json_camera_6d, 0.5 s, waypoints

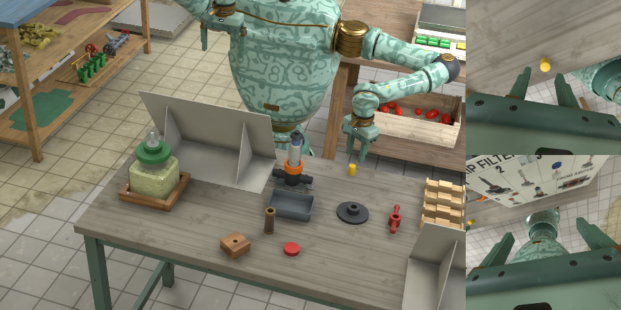R -30 -321 1855, -3 81 59, -94 -23 27, 110. L 389 -3 1932, -3 81 59, -59 -49 65, 43. Base. Camera 2009, 3 -81 -59
{"right": {"position": [-0.030, -0.321, 1.855], "rotation": [-0.353, 0.545, -0.761, -0.935, -0.229, 0.270], "gripper": 0.110}, "left": {"position": [0.389, -0.003, 1.932], "rotation": [-0.810, 0.321, -0.490, -0.585, -0.491, 0.645], "gripper": 0.043}, "base": [0.000, 0.000, 0.000]}

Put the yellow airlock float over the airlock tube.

{"right": {"position": [-0.030, -0.320, 1.855], "rotation": [-0.353, 0.544, -0.761, -0.935, -0.229, 0.270], "gripper": 0.110}, "left": {"position": [0.387, 0.029, 1.961], "rotation": [-0.810, 0.324, -0.489, -0.585, -0.492, 0.645], "gripper": 0.043}, "base": [0.000, 0.000, 0.000]}
